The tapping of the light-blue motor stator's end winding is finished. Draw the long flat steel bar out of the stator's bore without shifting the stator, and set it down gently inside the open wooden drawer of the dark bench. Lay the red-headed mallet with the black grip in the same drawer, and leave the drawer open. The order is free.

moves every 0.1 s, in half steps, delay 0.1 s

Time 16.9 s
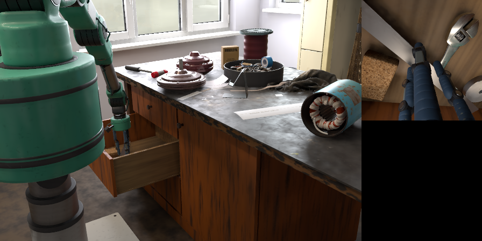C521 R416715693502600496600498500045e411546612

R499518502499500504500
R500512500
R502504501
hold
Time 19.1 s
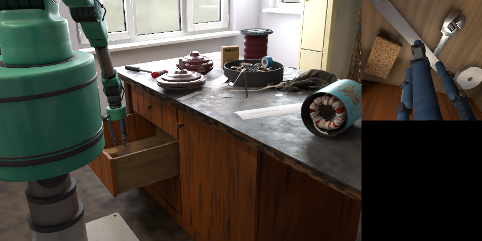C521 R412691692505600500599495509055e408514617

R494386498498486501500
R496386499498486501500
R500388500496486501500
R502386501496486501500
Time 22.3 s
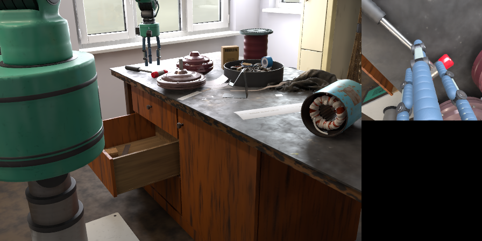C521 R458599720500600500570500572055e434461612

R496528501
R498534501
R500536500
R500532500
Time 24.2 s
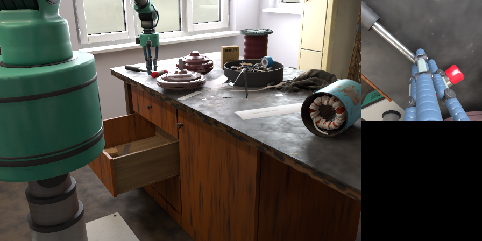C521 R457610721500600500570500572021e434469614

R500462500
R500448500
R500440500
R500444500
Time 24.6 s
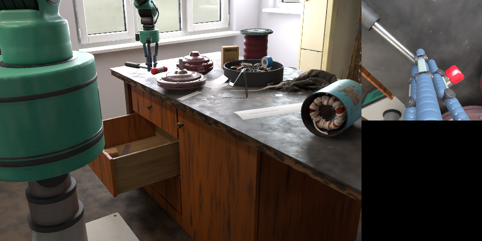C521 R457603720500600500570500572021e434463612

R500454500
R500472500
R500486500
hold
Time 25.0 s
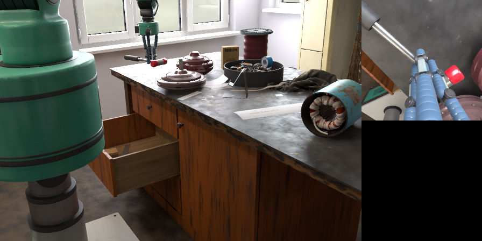C521 R457595721500600500570500572021e433459611

hold
R490496491500502500500
R479494481500504500500
R460490465501508498500
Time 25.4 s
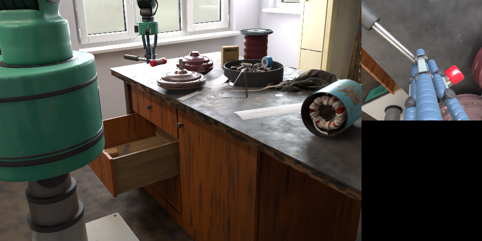C521 R455595719500600500571500571021e432457610

R445486454501514498500
R429488437500518500500
R419490430500520500500
R414496424500520500500
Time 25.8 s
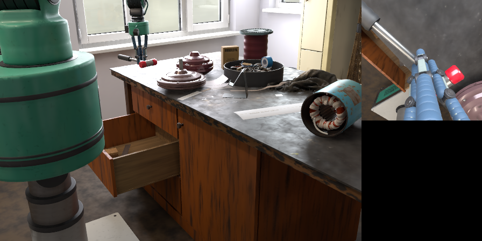C521 R442594707501600502579498561021e425443604

R416504425501520498500
R426522428500522500500
R435540432500522500500
R451562441500520500500
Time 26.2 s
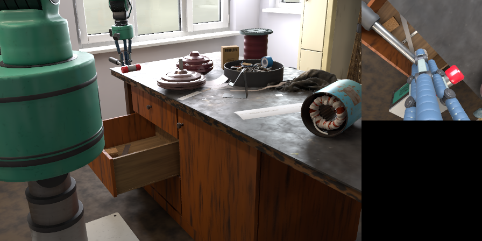C521 R426598692502600504588496548021e416435598

R464580452500518500500
R480596463500516500500
R493602473501514498500
R502608478502512499500
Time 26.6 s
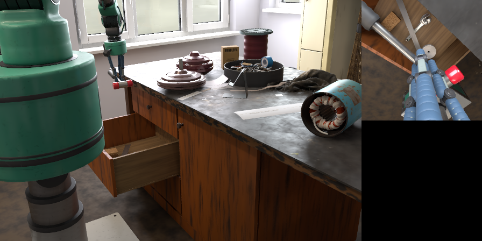C521 R421618684503600504593496537021e414444601

R506608481502512499500
R508608481502512499500
R509608484502510499500
R511608484503510497500
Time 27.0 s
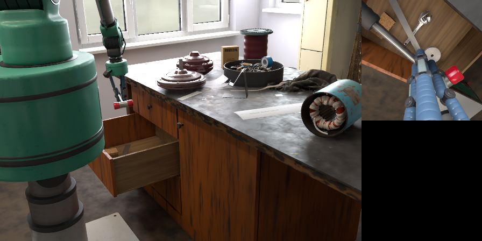C521 R422641680504600505596495529021e414460607

R513610485503510497500
R512610487502510499500
R514610488502512499500
R514608488502512499500
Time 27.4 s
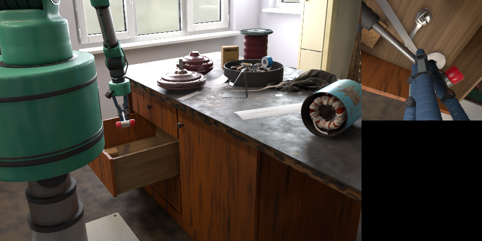C521 R425665677506600506598493521021e416480611

R514606488503510497500
R516606490503510497500
R517602493502510499500
R518596495502508499500
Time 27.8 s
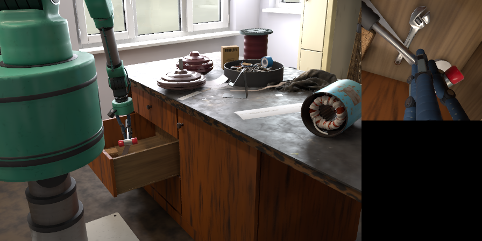C521 R428688675508600506599492513021e417500613

R520586497502508499500
R517574499502508499500
R514564502500506500500
R510552501499504504500
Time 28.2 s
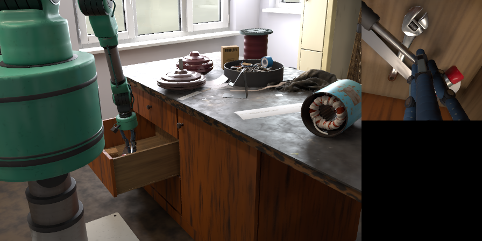C521 R431705674508599506599491507021e419517613

R508542502498502506500
R504536501498500508500
R500532500496500507500
R498530499496500507500
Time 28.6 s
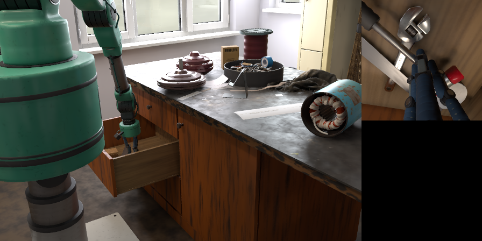C521 R432714675504600503600496507021e422527613

R498522501496500507500
R500516500
R502508501
R501502498499500502500
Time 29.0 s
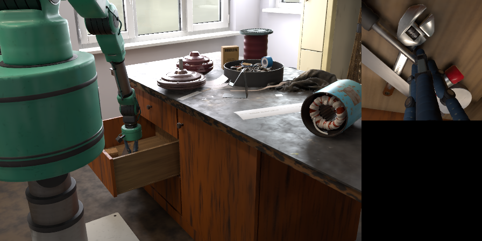C521 R432717675500600502600500507021e423532612

R501502496
hold
hold
R501502498
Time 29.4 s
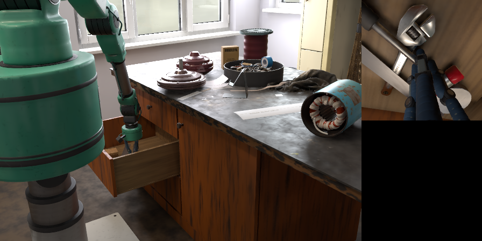C521 R432718675500600501600500507021e423532612

R501504498500500500515
hold
hold
hold
hold
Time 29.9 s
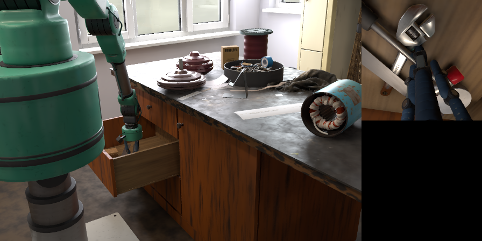C521 R432718674500600501600500507036e423533612

hold
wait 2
R500492500502500499500
R500482500504500495500
R498464499505500491500
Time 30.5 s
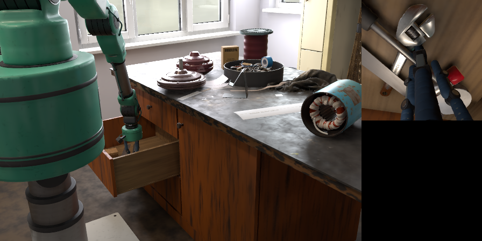C521 R432717675500600502600499507036e423530612

R496450501505500491500
R490432497505500491500
R486420492
R481410488
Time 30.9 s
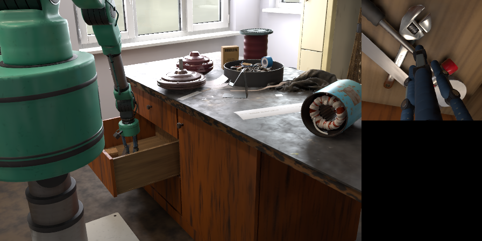C521 R430706674507600506600493507036e419515613

R477406485496500501514
R474404484495500503500
R471404485494500505540
R473404486494500507540
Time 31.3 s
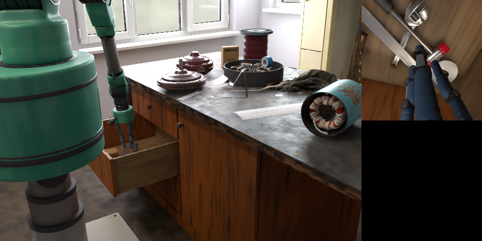C521 R426687671506600505600494507036e416495612

R473402486494502507540
R475402484494502505540
R475404484494500505540e490418476
R477414485494500505538
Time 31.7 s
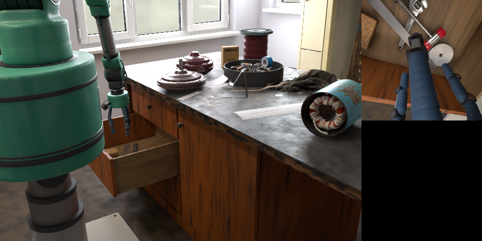C521 R420666668503600503600497507102e414475609

R481424488494500505500
R486446492
R490466497495500503500
R495486496
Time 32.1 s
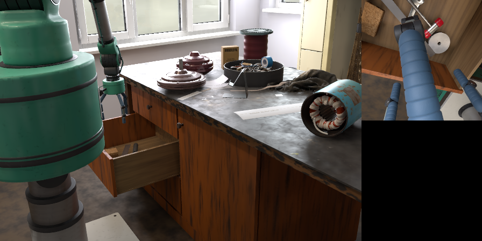C521 R417653665501600501600499507128e413465606

hold
R500498500
hold
hold
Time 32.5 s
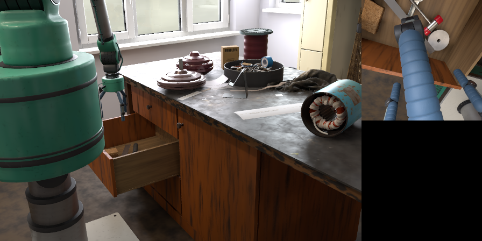C521 R416652665500600500600500507128e413465606

hold
hold
hold
hold
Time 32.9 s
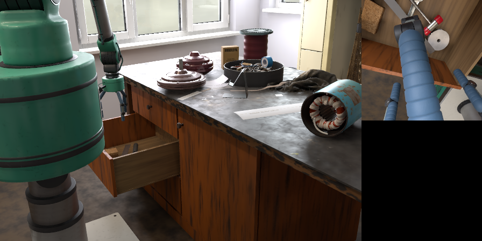C521 R416651665500600500600500507128e413465606

hold
hold
hold
hold
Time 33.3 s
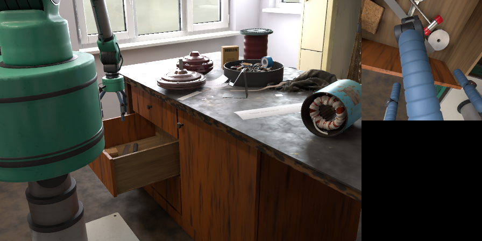C521 R416651665500600500600500507128e413465606

done
